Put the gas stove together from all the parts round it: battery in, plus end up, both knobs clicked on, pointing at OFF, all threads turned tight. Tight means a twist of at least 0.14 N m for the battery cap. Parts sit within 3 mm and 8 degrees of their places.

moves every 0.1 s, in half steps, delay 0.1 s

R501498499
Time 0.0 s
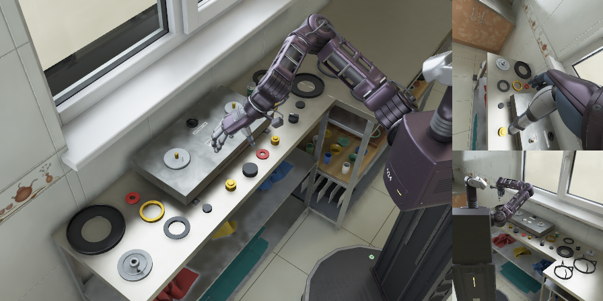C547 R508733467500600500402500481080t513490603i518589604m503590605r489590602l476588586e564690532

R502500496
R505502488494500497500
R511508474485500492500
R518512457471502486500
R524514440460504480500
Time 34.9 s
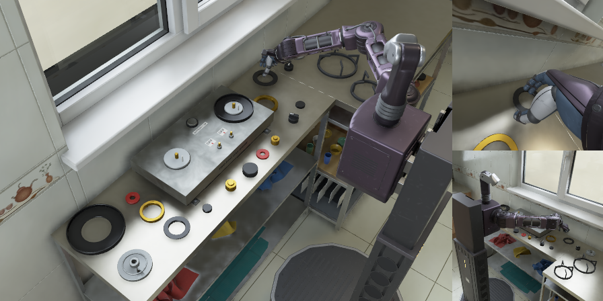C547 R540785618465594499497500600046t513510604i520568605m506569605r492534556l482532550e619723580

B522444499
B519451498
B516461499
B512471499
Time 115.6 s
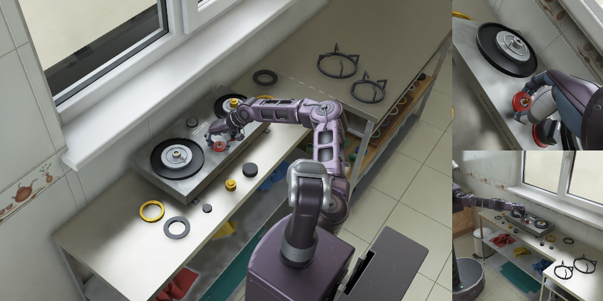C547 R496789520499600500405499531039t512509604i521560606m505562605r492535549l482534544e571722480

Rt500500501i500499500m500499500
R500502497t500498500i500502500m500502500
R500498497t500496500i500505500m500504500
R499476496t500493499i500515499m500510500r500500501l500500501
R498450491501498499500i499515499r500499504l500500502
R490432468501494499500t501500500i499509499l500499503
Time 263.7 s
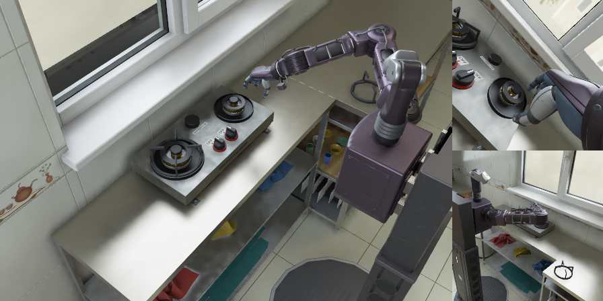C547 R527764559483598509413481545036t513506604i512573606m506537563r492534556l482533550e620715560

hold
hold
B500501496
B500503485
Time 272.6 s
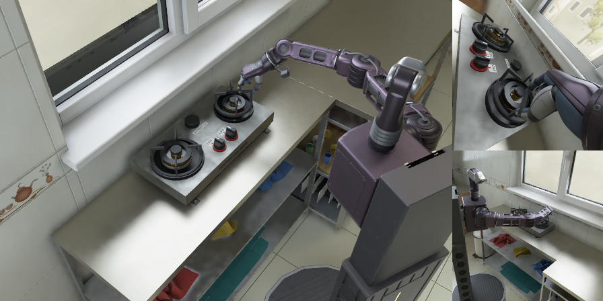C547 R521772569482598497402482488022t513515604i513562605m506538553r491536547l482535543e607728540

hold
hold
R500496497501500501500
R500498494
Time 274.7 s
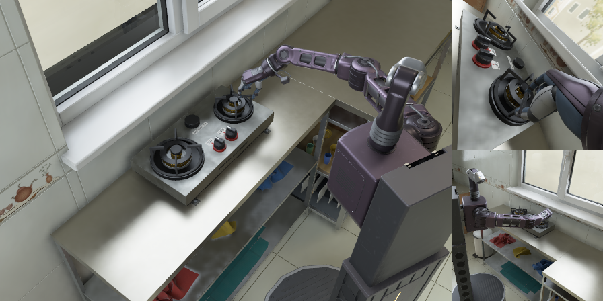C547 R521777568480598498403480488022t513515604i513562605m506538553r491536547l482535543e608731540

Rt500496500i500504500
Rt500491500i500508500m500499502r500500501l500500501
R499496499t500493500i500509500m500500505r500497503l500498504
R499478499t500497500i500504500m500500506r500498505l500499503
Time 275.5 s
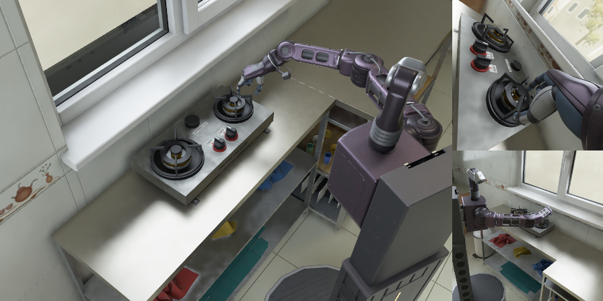C547 R522770567481598499402481490034t513507605i513571606m506537559r491534551l482533548e611727541

R584462429498544480500r500500502l500500501
R590474424495544480500r500500502l500500501
R584486426494540481500
R567494442495530486500r500500502
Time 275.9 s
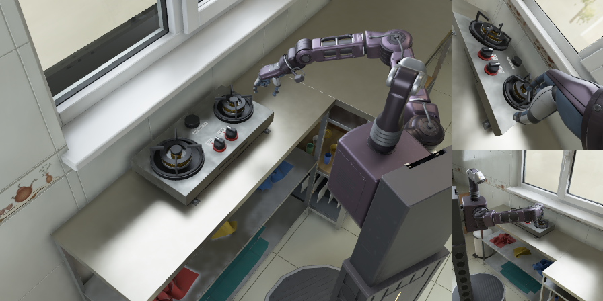C547 R540762553494600502402493519032t513509605i513570606m506537562r492534554l482533550e631701540

R545496460496520490500
R524498479
hold
hold
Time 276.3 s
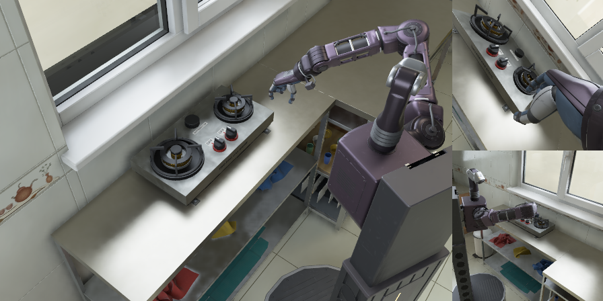C547 R548762546499600500405499531032t513509605i513570606m506537562r492534556l482533550e635698538

hold
hold
hold
R499500496
hold
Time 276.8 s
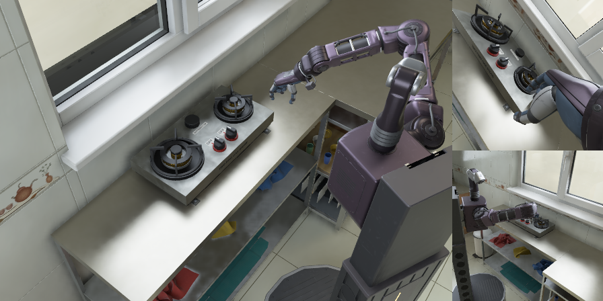C547 R548762546499600500405499531032t513509605i513570606m506537562r492534556l482533550e635698538

hold
hold
hold
hold
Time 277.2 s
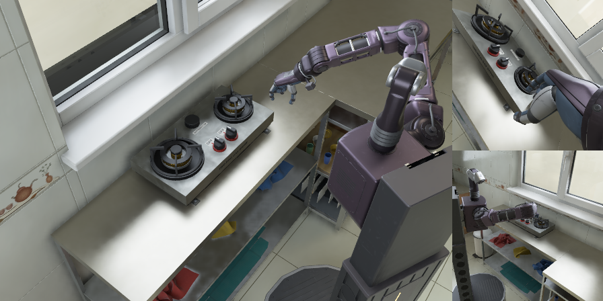C547 R548762546499600500405499531032t513509605i513570606m506537562r492534556l482533550e635698538

hold
hold
hold
hold
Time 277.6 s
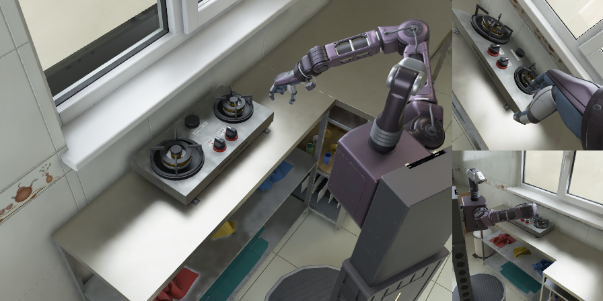C547 R548762546499600500405499531032t513509605i513570606m506537562r492534556l482533550e635698538

done
